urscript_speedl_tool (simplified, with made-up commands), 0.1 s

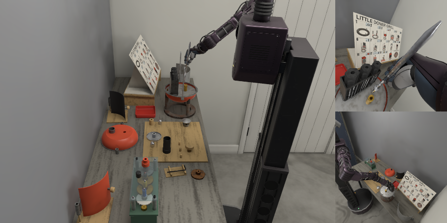R 134 649 1612, -29 96 -1, -48 -14 87, 0, tips 13 31 104, 20 47 106, 5 40 104, -8 37 47, -19 35 43. Base. Camera 983, 1 52 85, 100 -3 0

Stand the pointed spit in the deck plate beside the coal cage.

speedl(in_tool([-0.003, 0.002, -0.003, 0.23, -0.01, 0.01]), a=5)
rq_move(255)
set_thumb([0.000, 0.000, 0.000])
set_index([0.000, 0.000, 0.000])
set_middle([0.000, 0.000, 0.000])
set_ring([0.000, 0.000, 0.000])
set_little([0.000, 0.000, 0.000])
set_base([0.000, 0.000, 0.00])
